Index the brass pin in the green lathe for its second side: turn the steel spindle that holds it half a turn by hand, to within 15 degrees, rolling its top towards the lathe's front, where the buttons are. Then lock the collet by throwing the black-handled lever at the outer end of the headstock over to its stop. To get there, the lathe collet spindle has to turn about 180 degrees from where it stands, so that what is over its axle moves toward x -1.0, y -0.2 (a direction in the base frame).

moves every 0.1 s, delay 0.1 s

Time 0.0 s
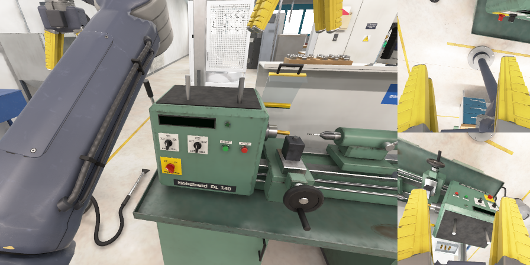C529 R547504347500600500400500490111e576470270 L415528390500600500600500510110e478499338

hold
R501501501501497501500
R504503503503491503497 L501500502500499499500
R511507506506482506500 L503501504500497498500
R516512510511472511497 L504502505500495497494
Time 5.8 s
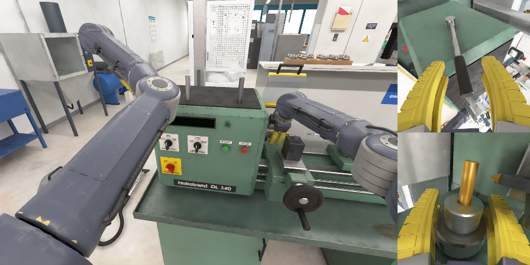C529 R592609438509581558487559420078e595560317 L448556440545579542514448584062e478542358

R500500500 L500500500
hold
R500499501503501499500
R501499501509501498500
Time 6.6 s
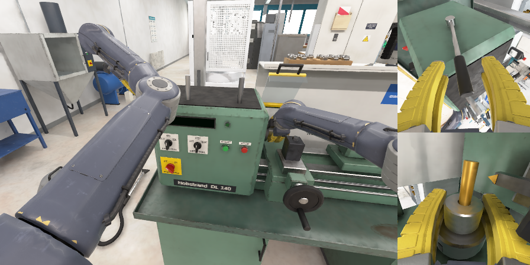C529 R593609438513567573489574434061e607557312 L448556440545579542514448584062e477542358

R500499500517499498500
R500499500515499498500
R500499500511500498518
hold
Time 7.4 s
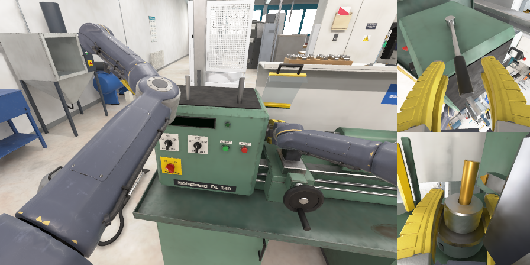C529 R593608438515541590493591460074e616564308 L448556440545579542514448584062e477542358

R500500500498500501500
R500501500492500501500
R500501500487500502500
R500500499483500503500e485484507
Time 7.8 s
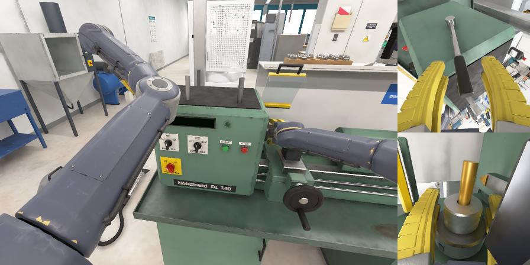C529 R593608438515545588493589456081e615561308 L448556440545579542514448584062e477542358

R501500499480500503500e482497509
R500501499478500503500e475503512
R498502499479500503500
R498502498483500503500
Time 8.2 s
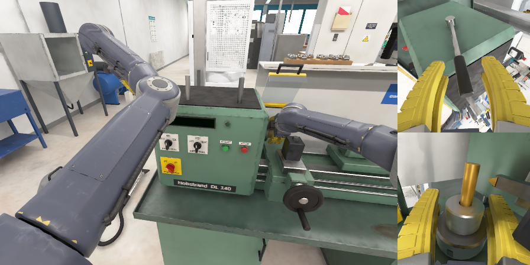C529 R593608438512568572489573433081e607558312 L448556440545579542514448584062e477542358

R499502498487500502469
R500501499
hold
R501500500500500500500
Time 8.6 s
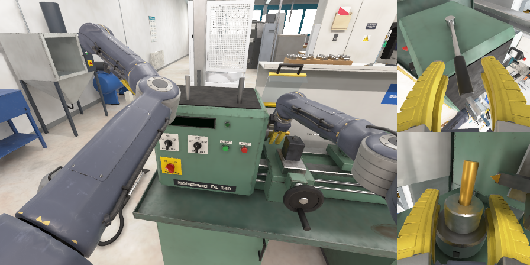C529 R592609438509581558487559420081e595559317 L448556440545579542514448584062e478542358

hold
hold
hold
hold
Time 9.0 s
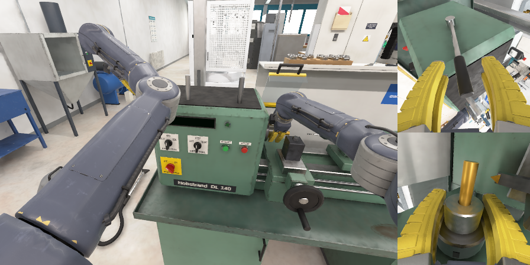C529 R593609438509581558487559420061e595559317 L448556440545579542514448584062e477542358

R500499500502500500500
R500499501507500499500
R500498501513501498500
R501498501518500497500
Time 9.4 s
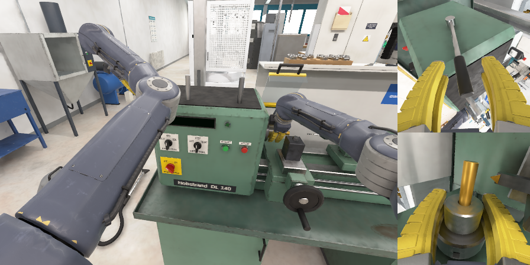C529 R593609438510578561488562423061e598559316 L448556440545579542514448584062e478542358

R501498501520500497500
R501498500519499498500
R500498500518499498500e518505491
R500499500515499498500e513509493
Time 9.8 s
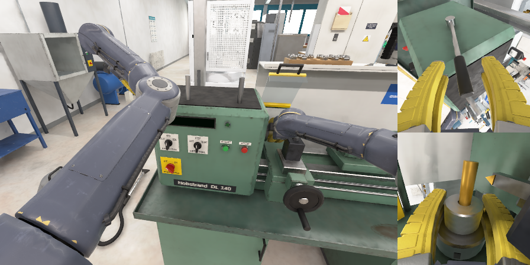C529 R593608438514556581491583445061e612559310 L448556440545579542514448584062e477542358

R499499499511500498518e510514495
R500500499506500499500e506510497
R500500499
hold
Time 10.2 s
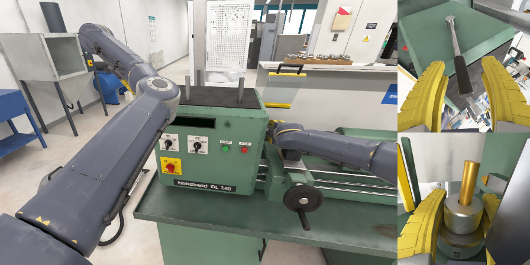C529 R593608438515540590493592460062e616564308 L448556440545579542514448584062e477542358

hold
hold
hold
hold
R500501500494500501500
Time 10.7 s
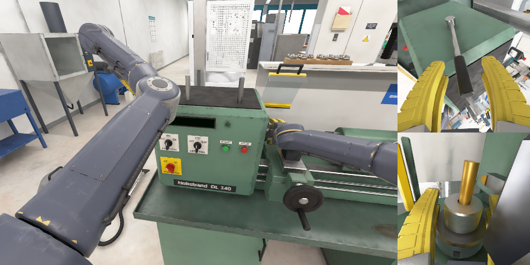C529 R593608438515540590493591460082e617564308 L448556440545579542514448584062e478542358

R500501500489500502500
R500499500484500502500e486483507
R501501499480500503500e482489509
R499501499479500504500
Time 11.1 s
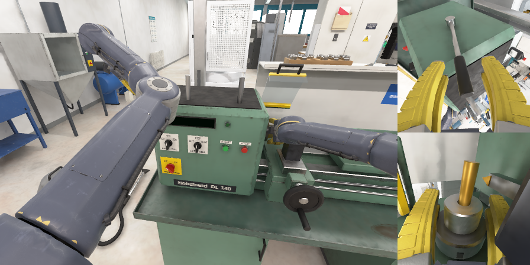C529 R593608438514553584492585448082e613559310 L448556440545579542514448584062e478542358

R499501499479500503500
R498501498482500503500
R498502498486500503469
R500501499492500501500
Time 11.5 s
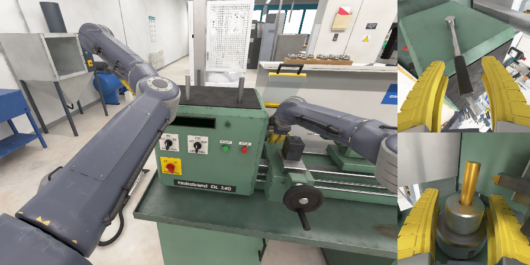C529 R593608438510576565488566425082e601557315 L448556439545579542514448584062e478542358

hold
R500500500
hold
hold
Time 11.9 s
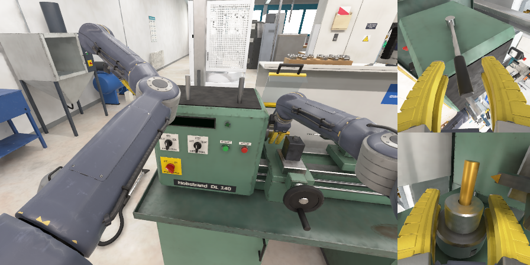C529 R592609438510580559487560421075e596558317 L448556440545579542514448584062e477542358

hold
hold
R500499500501500500500
R501498500505500499500
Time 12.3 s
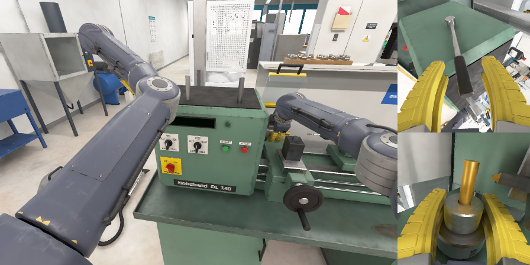C529 R592609438510580559487560421060e596558317 L448556440545579542514448584062e477542358

R501498501511501498500
R501498501516500498500
R501498501519500498500
R501498500519500498500e524495488
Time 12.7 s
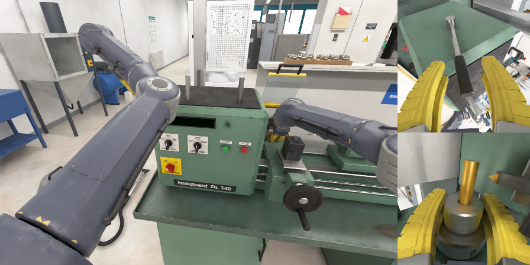C529 R592609438513570571489572431060e605557313 L448556440545579542514448584062e478542358

R501498500518499498500e518501491
R501499500515499498500e516510492
R501499499513499498517e513517494
R500499499508500499500
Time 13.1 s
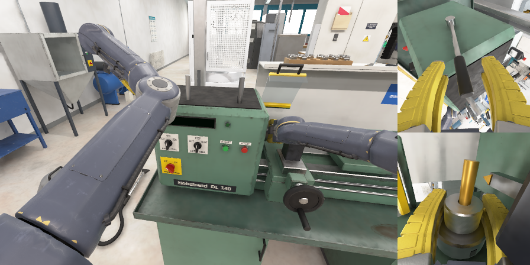C529 R592608439514547587492588453060e614558309 L448556440545579542514448584062e477542358

hold
R500500499500500500500
hold
R501501500
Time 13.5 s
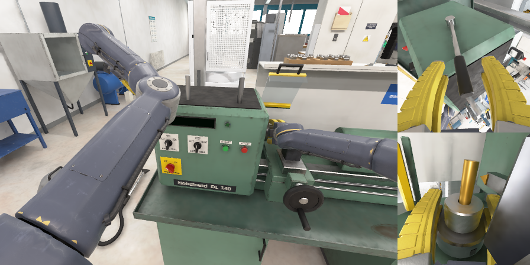C529 R592608438515541590493591460080e616561308 L448556440545579542514448584062e478542358

hold
R500501500496500501500
R500501500490500501500
R500500500485500502500e486481506
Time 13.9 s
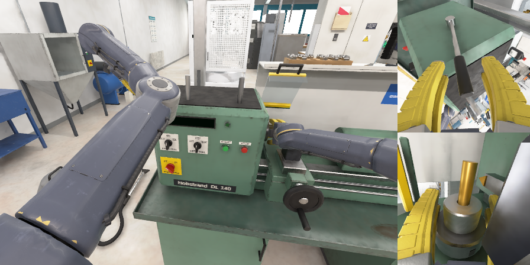C529 R593608438515543589493590458081e615561308 L448556440545579542514448584062e477542358

R500500499482500503500e485491507
R500500499480500503500e481502509
R499501499479500503500
R498502498481500503500
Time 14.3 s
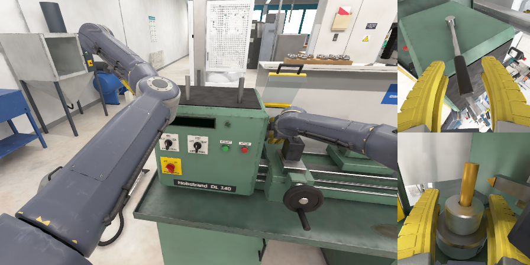C529 R593608438513564576490577437081e609556311 L448556440545579542514448584062e477542358

R498501499485500503469
R499502499490500502500
hold
hold
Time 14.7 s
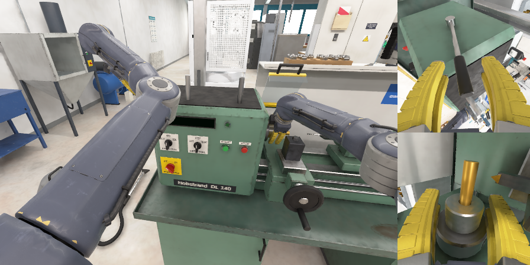C529 R593609438509580560487560421081e597558317 L448556440545579542514448584062e478542358

hold
hold
hold
R500499500
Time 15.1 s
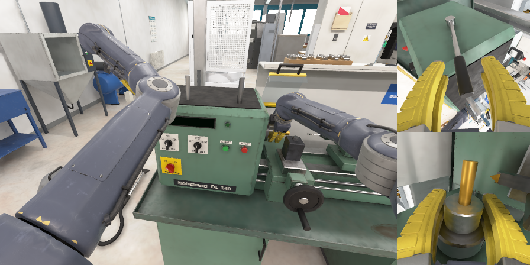C529 R592609438510580559487560421061e596558317 L448556440545579542514448584062e478542358

hold
R500499500504500499500
R501498501509500498500
R501498501514500498500
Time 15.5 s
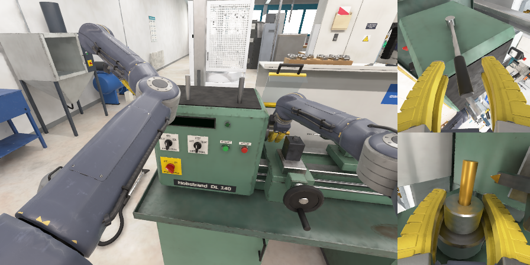C529 R593609438510579561487562422061e598558316 L448556440545579542514448584062e478542358

R501498501518500498500
R501497500519500497500
R501497500519500497500e520499490
R500498499517499498500e517506492
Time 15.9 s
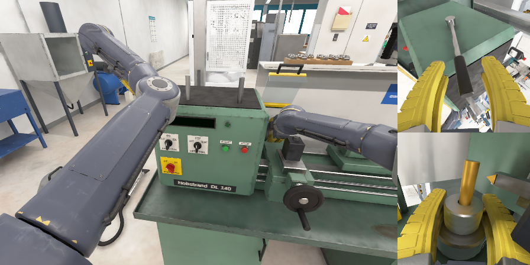C529 R593608438514560579490580441060e610557311 L448556440545579542514448584062e477542358

R500499499514499498500
R500499499509499499518
hold
hold
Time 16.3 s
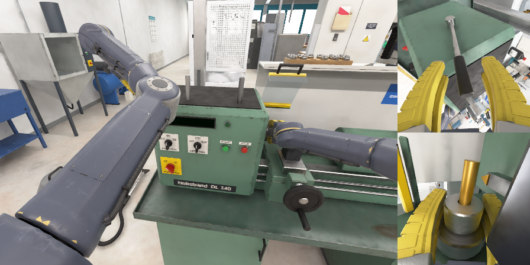C529 R592608439515541590493591459060e615562308 L448556440545579542514448584062e477542358

R500500498500500500500
hold
hold
hold
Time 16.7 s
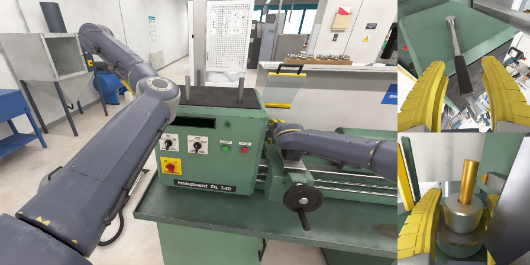C529 R592608438515541590493591460080e616562308 L448556440545579542514448584062e477542358

hold
R500500500497500500500
R500501500492500501500
R500500500487500502500
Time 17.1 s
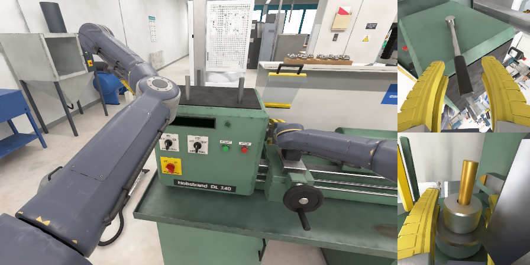C529 R593608438515542589493591458081e616561308 L448556440545579542514448584062e477542358

R501500500483500503500e485487507
R500500499480500503500e483500509
R500502498479500503500e477505512
R498501499480500503500
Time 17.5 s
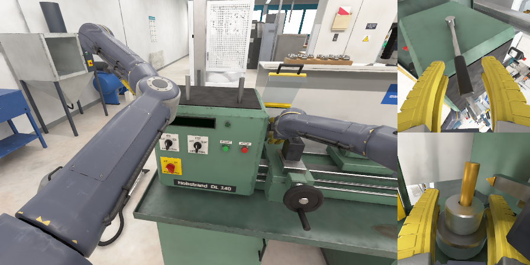C529 R593608438513562577490578439081e610557311 L448556440545579542514448584062e477542358

R498501499483500503500
R498502499488500502469
hold
hold
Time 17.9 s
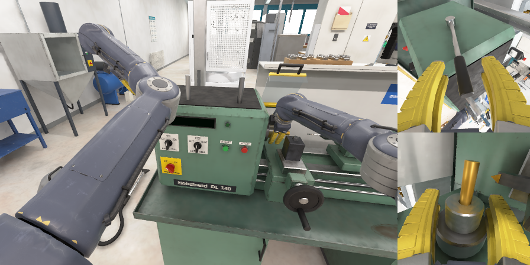C529 R592609438510580560487561421081e597559317 L448556440545579542514448584062e478542358

hold
hold
hold
R501499500503500500500
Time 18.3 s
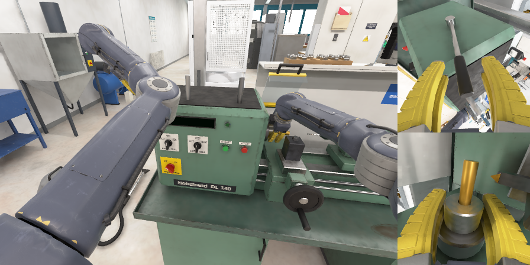C529 R592609438510580559487560421061e596559317 L448556440545579542514448584062e478542358

R501499501508500499500
R501499501513500498500
R501498501517500497500
R501498501519500497500
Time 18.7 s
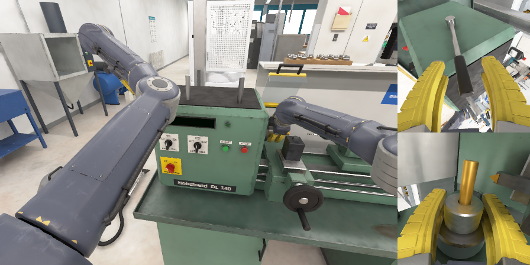C529 R592609438512573568488569428061e604558314 L448556440545579542514448584062e478542358

R501499501519500498500
R501499500517499498500
R501499500515499498500
R500500500511500499519
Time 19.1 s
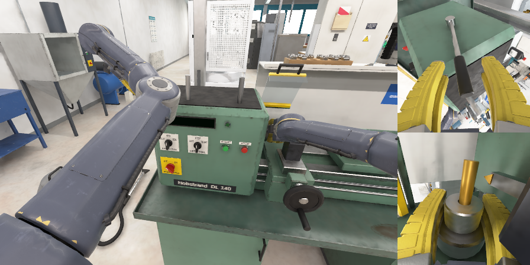C529 R592608438514550586492587451061e614560309 L448556440545579542514448584062e478542358

R500500500505500499500
hold
hold
hold
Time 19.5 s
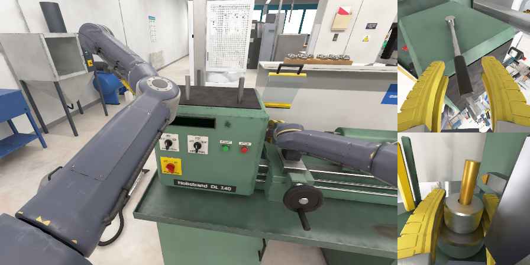C529 R592608438515541590494591460067e617565308 L448556440545579542514448584062e478542358

R500500500
R500500500498500501500e498493501
R500501500493500501500e494483504
R500501500488500502500e489480506
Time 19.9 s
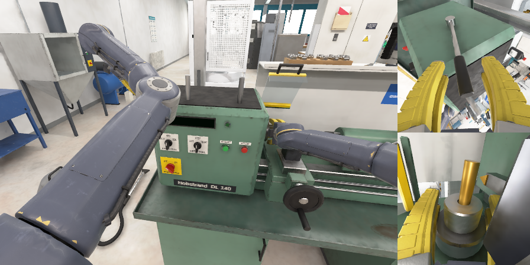C529 R593608438515542590493591459081e616564308 L448556440545579542514448584062e477542358

R501500499483500503500e486485507
R501500499480500503500e480490510
R499501499479500503500
R498501499480500503500
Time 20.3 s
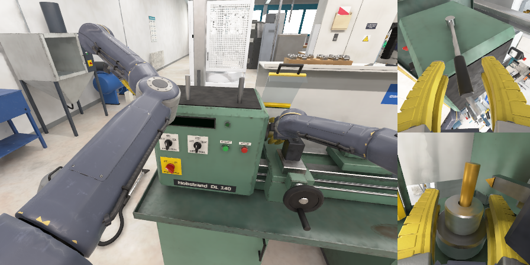C529 R593608438513561578490579439081e610558311 L448556440545579542514448584062e477542358

R499501498483500503500
R499502498487500502469
hold
R499501500
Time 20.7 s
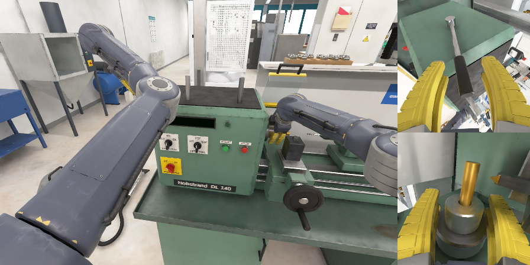C529 R593609438510579560487561422081e597558316 L448556440545579542514448584062e478542358

R501500500500501500500
R500499500
hold
hold
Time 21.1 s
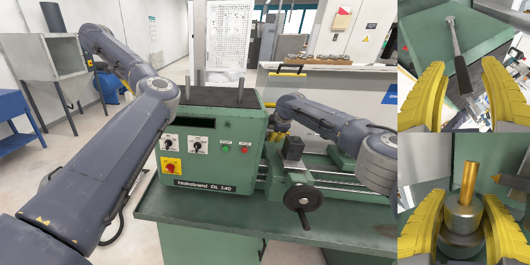C529 R593609438510580559487560421061e596559317 L448556440545579542514448584062e478542358

hold
R500498500502500500500
R500498500507500499500
R500498500513500498500
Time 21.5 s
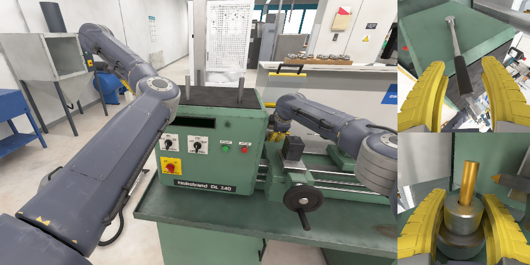C529 R593609438510580560487560421060e596559317 L448556440545579542514448584062e478542358

R501497501517500497500
R501498500519499497500
R501498500519499498500e522496489
R500498500517499498500e517502491
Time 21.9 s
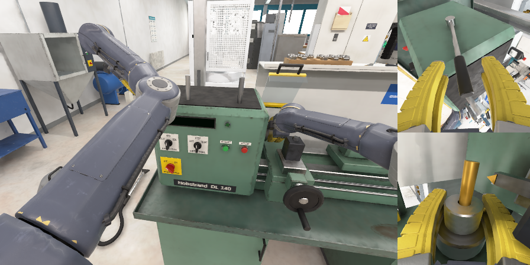C529 R593608438514562577490578439060e609557311 L448556440545579542514448584062e478542358

R500499499514499498500e515512493
R500499499512499498517e512517494 L500500500500500500460
L500500499500500500460
L500500500500499500460
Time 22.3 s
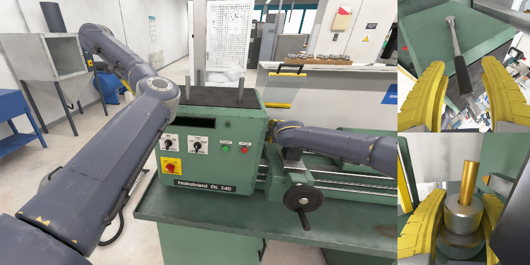C529 R593608439515542589493591459060e615561308 L448556440545579542514448584062e477542358

R500500499500500500500
L500500500500500500460
L500500500500500500461
hold
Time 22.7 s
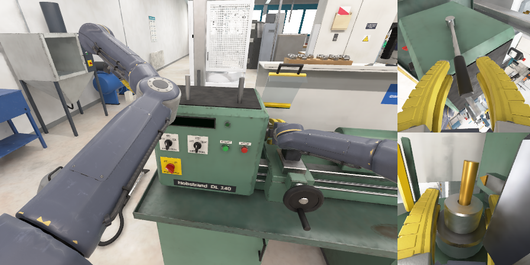C529 R593608438515541590493591460081e616562308 L448556439545579542514448584038e478542358

hold
hold
hold
hold
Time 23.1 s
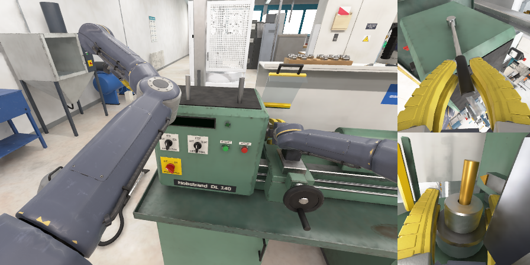C529 R593608438515541590493591460081e616562308 L448556439545579542514448584020e478542358

hold
hold
R500500499 L500500501501500500500
R499498494497500501500 L499503494504500499500
R498494488494500501500 L498508485508500499500
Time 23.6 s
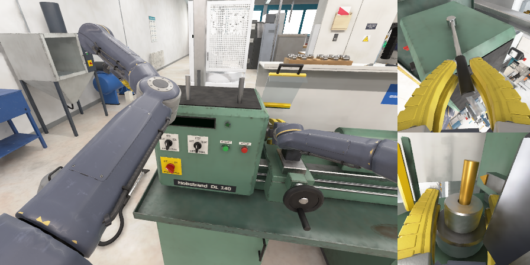C529 R592608438515541590493591460081e616562308 L448556439545579542514448584020e478542358

R497486479491500501500 L496516472513500498500
R496481471488500502500 L495524464516500498500
R495475468487500502500 L494532460517500498500e533502487
R494471468487499502500 L494538460518500497500e526493487
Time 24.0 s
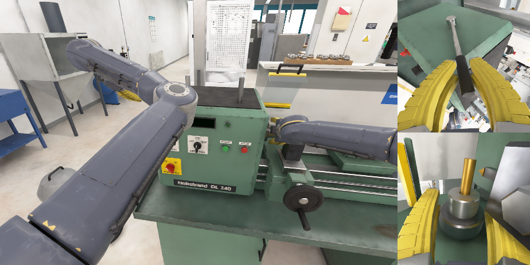C529 R591603430514551585491586449081e620551305 L446562429547568557511432572020e490545354

R496467469487500502500 L494543464519500497500e516496492
R499464471487500502500 L494547468519500498500e503493497
R500464475488500502500 L495545475517500498500e490483501
R502467479490500502500 L497540481514500498500e481483505
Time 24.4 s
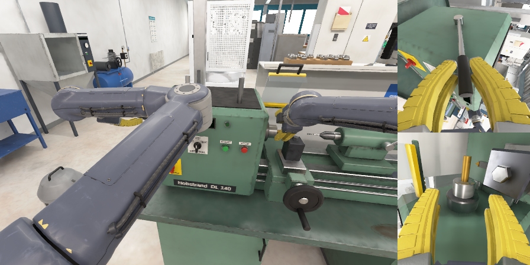C529 R590589416512566574489575435081e623534298 L444579413550545574508413548020e498543350

R501475486492500501500 L498530488510501499500e480489506
R501483492495500501500 L499520493506500499500e484493505
R500492496 L499511496502500500500
R500497498499500500500
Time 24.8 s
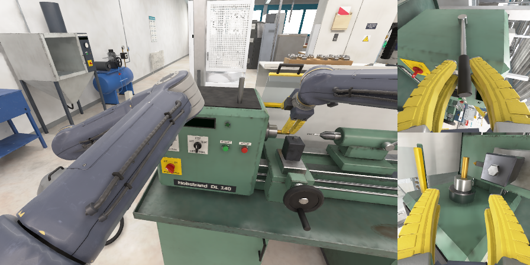C529 R590578410511574567488568427081e624525294 L443590408551528581504405531020e490537352

hold
hold
hold
hold
